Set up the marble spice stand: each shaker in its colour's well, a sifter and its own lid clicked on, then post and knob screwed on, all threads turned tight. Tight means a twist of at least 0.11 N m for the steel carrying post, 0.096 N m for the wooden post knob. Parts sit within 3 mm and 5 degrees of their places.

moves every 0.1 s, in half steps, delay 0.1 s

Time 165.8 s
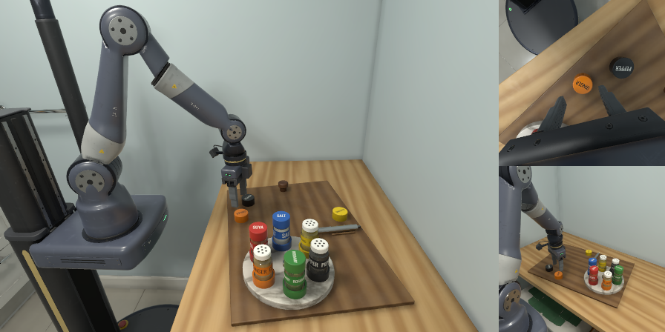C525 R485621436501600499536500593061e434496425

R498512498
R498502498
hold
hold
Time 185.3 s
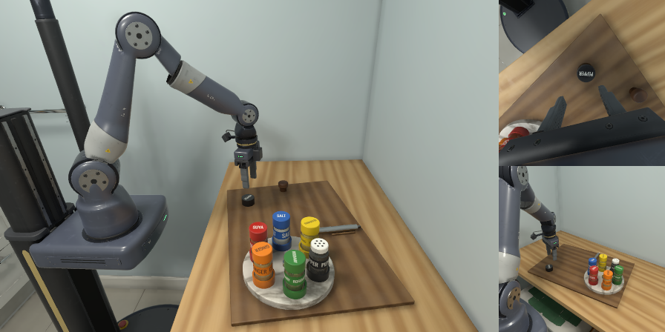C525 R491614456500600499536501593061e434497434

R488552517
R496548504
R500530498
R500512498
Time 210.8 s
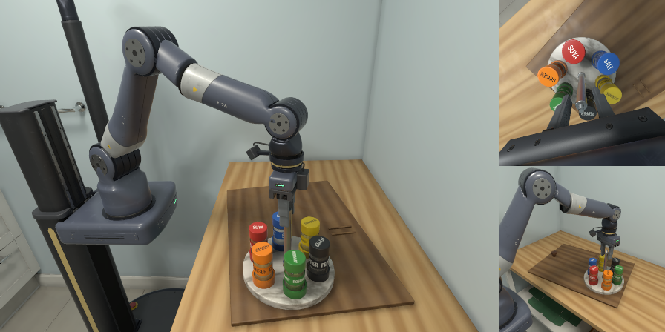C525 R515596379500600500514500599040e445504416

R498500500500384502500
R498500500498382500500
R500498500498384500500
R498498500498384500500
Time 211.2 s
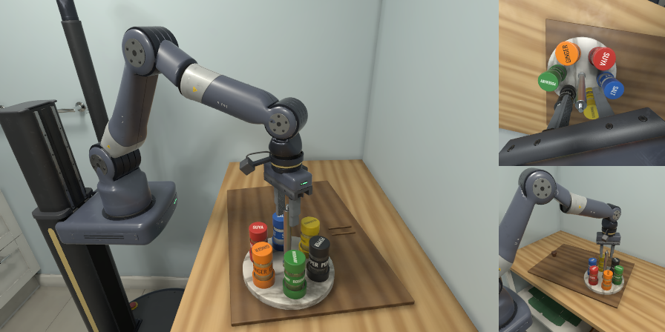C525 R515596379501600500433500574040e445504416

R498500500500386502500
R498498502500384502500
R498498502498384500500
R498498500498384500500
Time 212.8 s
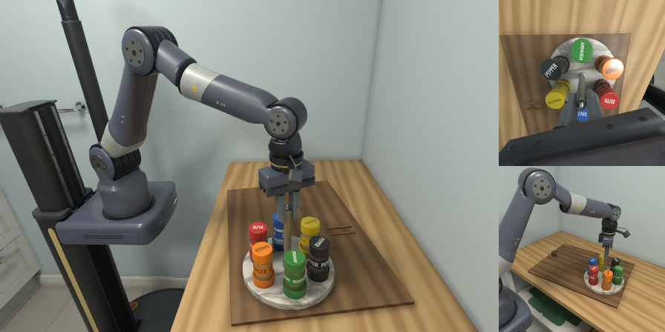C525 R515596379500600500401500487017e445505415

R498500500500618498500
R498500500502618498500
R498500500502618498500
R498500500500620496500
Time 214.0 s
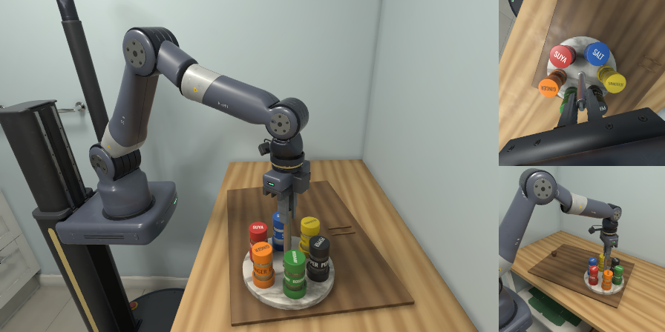C525 R515596379500600500583500556017e445505415

R498500502500618498500
R498500502500620498500
R498500502500618498500
R498500502500618498500
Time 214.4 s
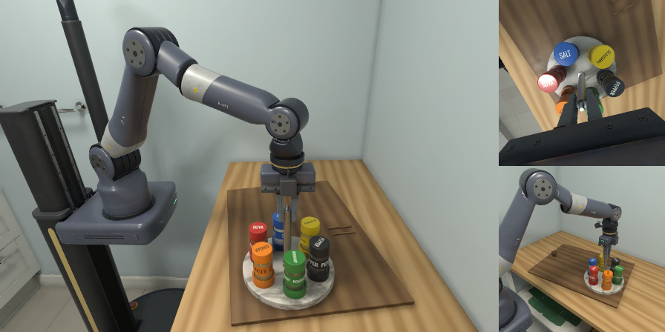C525 R515596379499600500596501471017e445505415

R498500500500620496500
R498500500500620496500
R500500500500618498500
R500500500500618498500
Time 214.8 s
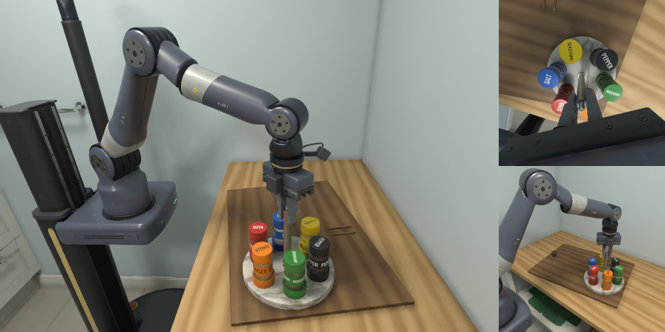C525 R515597379499600500537501407017e445505415

R500500500500608496500
R500500500498564498500
R500498500498524498500
hold
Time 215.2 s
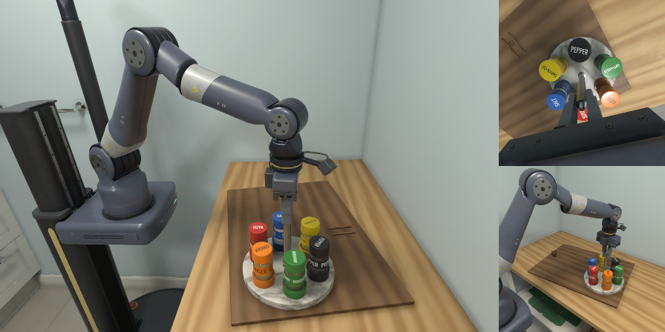C525 R515597379500600500476500403017e445505415

hold
hold
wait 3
R500498498498450498510
R500498498498400498500
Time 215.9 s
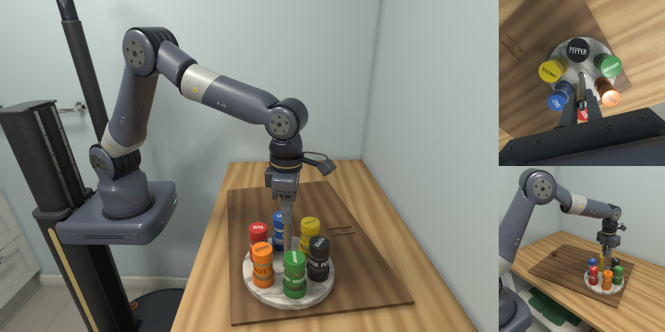C525 R515597379500600500490500401018e445505415

R500498500498382500500
R498498502498380500500
R498498500498380500500
R498500500498384500500
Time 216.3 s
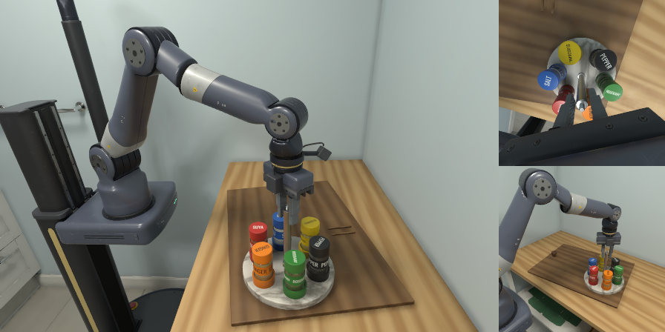C525 R515596379501600500571499429027e445504415

R498500500500382502500
R498498500500382502500
R498498500498378500500
R498498502498382500500
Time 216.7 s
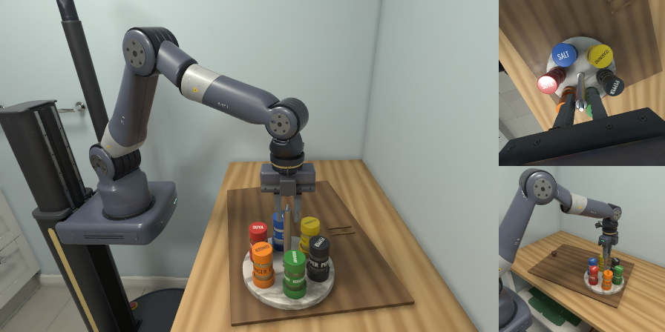C525 R515596379501600500599499511027e445505415

R498500502500382502500
R498500500500382502500
R498498500498382500500
R498498500498382500500
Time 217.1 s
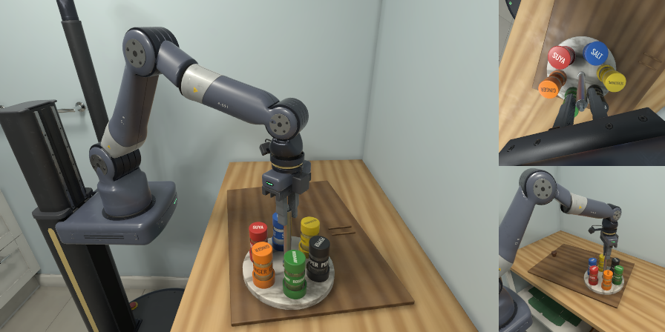C525 R515596379500600500553500585027e445504415

R498498500500382502500
R498500500500380502500
R498500500498384500500
R498498500498380500500
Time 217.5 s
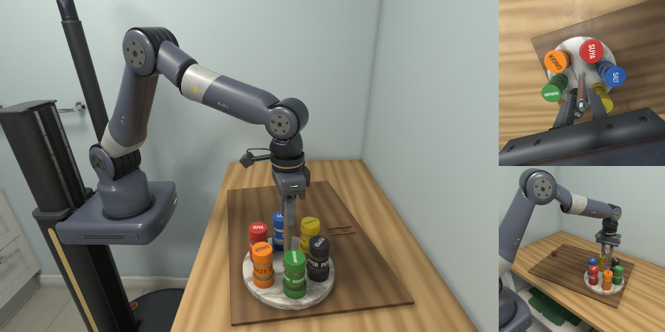C525 R515597379500600500469500595027e445505415

R498498500498380500500
R498498500500380500500
R498498502500382502500
R498500502498380502500
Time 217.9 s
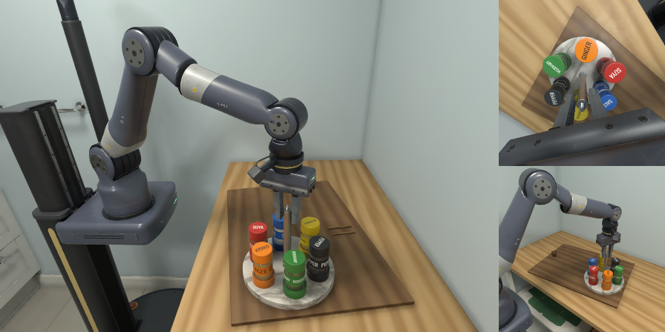C525 R515596379500600500406500535027e445505415

R500500500498380500500
R498498500498382500500
R498498500498380500500
R498498500500390500500
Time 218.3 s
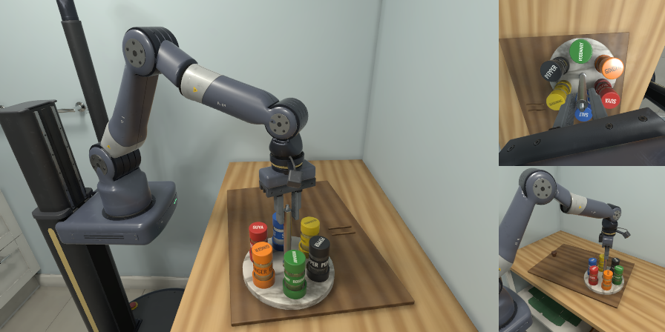C525 R515596379500600500414500448027e445505415

R498498500500430500500
R498498500500476500500
hold
hold
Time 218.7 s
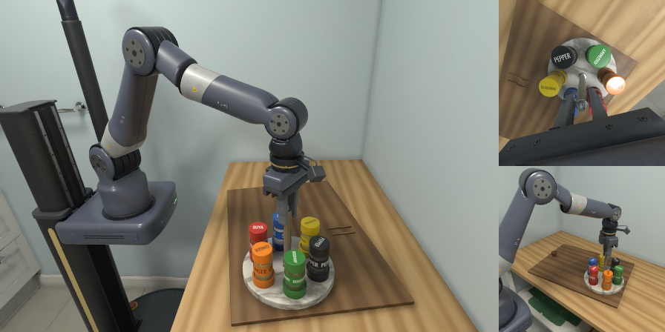C525 R515596379500600500435500424027e445505415

R498500500500550500482
R498500500500600500500
R498500500500618498500
R498498502502620498500
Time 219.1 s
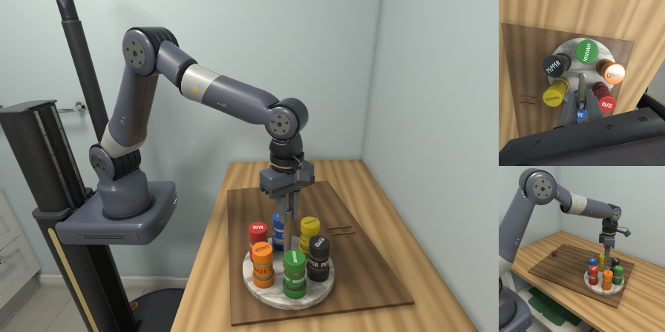C525 R515597379500600500404500472017e445505415

R500498502502620498500
R500498502502620498500
R500498500502620498500
R500498500500622496500
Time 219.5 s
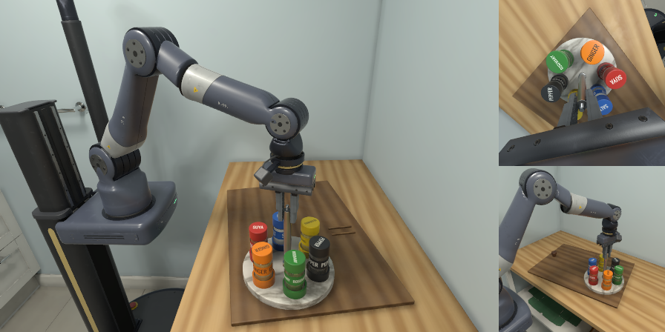C525 R515597379499600500419499558017e445505415

R500498500500620496500
R500498500500620496500
R500498500500620496500
R500498500500620496500
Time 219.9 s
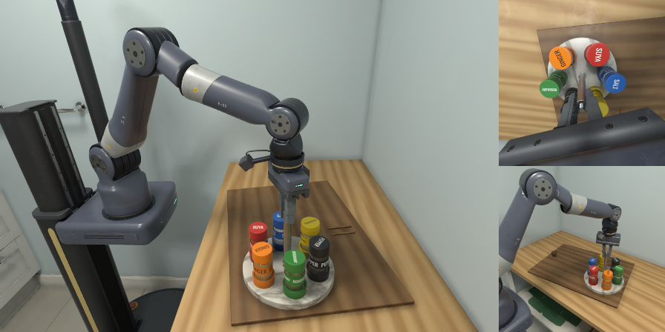C525 R515597379499600500495500600017e445505415

R500498500500618496500
R500498500500618498500
R500498500500620498500
R500498500500618498500
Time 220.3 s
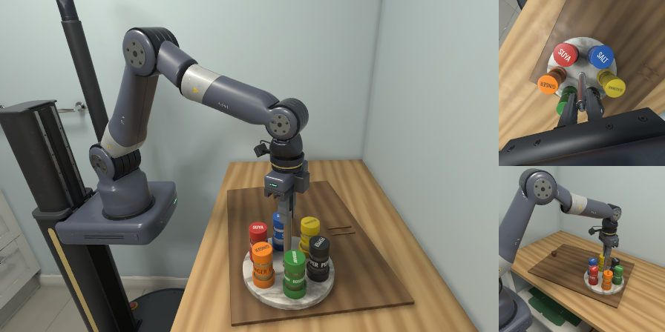C525 R515597379500600500575500566017e445505415

R500498498500616498500
R500498498500618498500
R500498498500620498500
R500498498500618498500
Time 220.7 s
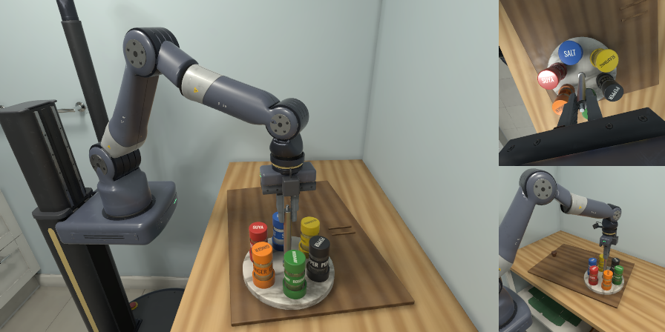C525 R515597379499600500599501484017e446505415

R500498498500620496500
R498498498500622496500
R498498498500620496500
R498498500500620498500
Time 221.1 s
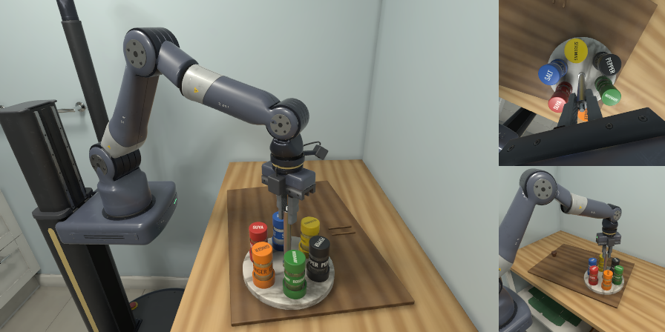C525 R515597379499600500549501413017e446505415

R498498500500620498500
R498498500500612498500
R498498500498570498500
R498498500498526498500
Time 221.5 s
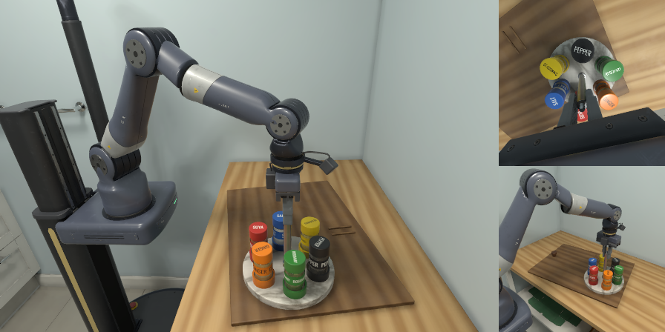C525 R515597379499600500477500403017e446505415

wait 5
R496498500
hold
hold
R498498500500500500500
hold
hold
hold
R496498500498450498510
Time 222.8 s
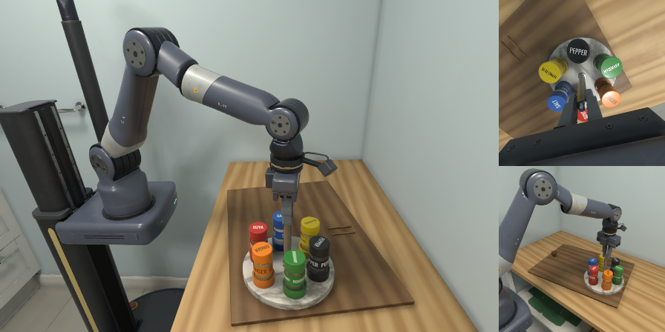C525 R515597379500600500476500403017e445505415

R496498500498402500500
R496498500498382500500
R498500502500380500500
R498500500500382502500
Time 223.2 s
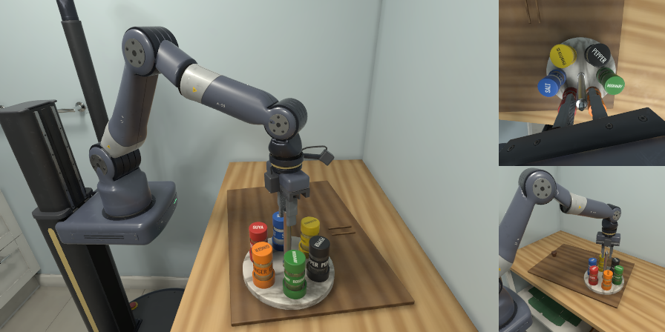C525 R515597379501600500553500415027e445504415

R498500500498380502500
R498498502498380500500
R498498502500380500500
R498498500500380502500
